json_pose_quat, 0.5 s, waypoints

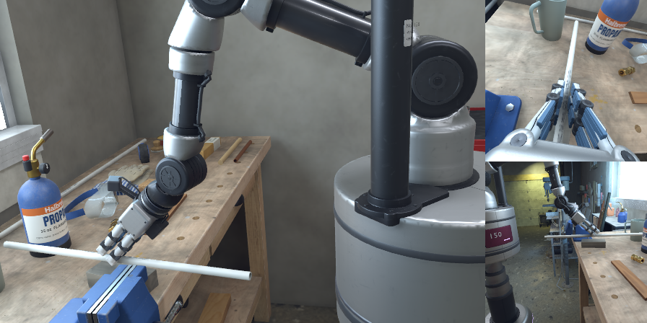R 451 429 89, 57 43 -70, 60 -80 0, 15. Camera -474 640 549, 82 -48 -31, -52 -85 -8
{"arm": {"position": [0.451, 0.429, 0.089], "rotation": [0.122, -0.875, -0.291, -0.369], "gripper": 0.015}}

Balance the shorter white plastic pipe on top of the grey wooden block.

{"arm": {"position": [0.452, 0.426, 0.070], "rotation": [0.124, -0.873, -0.294, -0.369], "gripper": 0.000}}
